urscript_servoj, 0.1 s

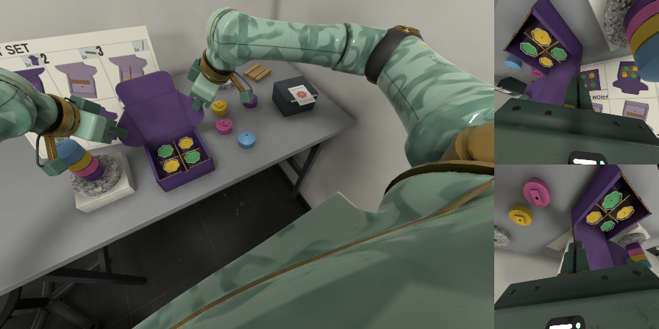R joints 80 47 -75 109 92 -79 40, 535 -143 163, 39 34 -86, -69 72 -3, 2. L joints 76 31 -70 101 90 -85 39, 545 52 163, 35 -39 -85, 78 63 2, 2. Torso joints 346. Base. Camera 122 -37 518, 45 -28 -85, -53 -85 0
servoj([1.3940, 0.8145, -1.3103, 1.9103, 1.5971, -1.3823, 0.7068]) # right
rq_move(249) # right
servoj([1.3299, 0.5420, -1.2175, 1.7620, 1.5737, -1.4864, 0.6814]) # left
rq_move(249) # left
set_torso([0.346])
set_base([0.000, 0.000, 0.0000])

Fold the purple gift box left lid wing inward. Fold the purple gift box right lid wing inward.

servoj([1.4020, 0.7991, -1.3406, 1.9828, 1.4786, -1.4312, 0.9778]) # right
rq_move(255) # right
servoj([1.3377, 0.5303, -1.2544, 1.8237, 1.4814, -1.5223, 0.9211]) # left
rq_move(255) # left
